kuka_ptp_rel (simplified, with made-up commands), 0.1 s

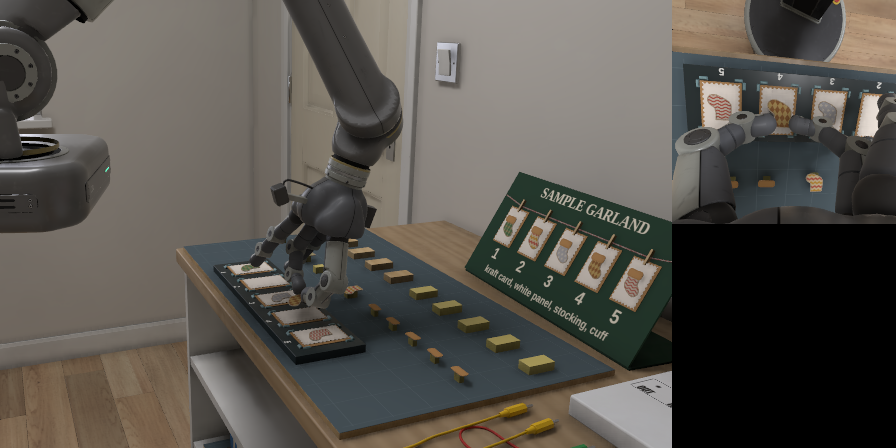R joints -22 40 -26 117 7 56 -142, 441 -3 51, -33 0 -95, -30 95 10, 13, tips 0 -21 158, 30 113 166, 0 16 161, -30 113 166. Torso joints 818. Base. Camera 334 -977 427, 15 95 -26, 99 -15 2

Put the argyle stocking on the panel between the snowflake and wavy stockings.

PTP_REL {A1 0.27, A2 0.25, A3 0.05, A4 0.19, A5 0.55, A6 -0.56, A7 -0.39}
GRIP(0.0)
